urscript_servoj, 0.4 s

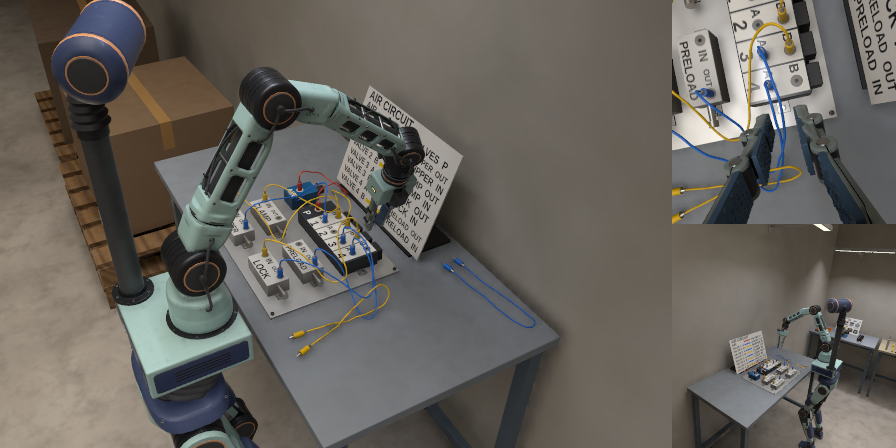R joints 1 25 -1 101 25 58 -108, 511 85 191, -1 36 -93, 100 3 0, 24. Torso joints 413. Base. Camera -199 -984 1161, 39 69 -61, 88 -48 1
servoj([0.0225, 0.4347, -0.0132, 1.7698, 0.4439, 1.0114, -1.8897])
rq_move(211)
set_torso([0.413])
set_base([0.000, 0.000, 0.0000])

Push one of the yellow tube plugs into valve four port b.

servoj([-0.2462, 0.2369, -0.1852, 1.9882, 0.0841, 0.9246, -1.1090])
rq_move(200)
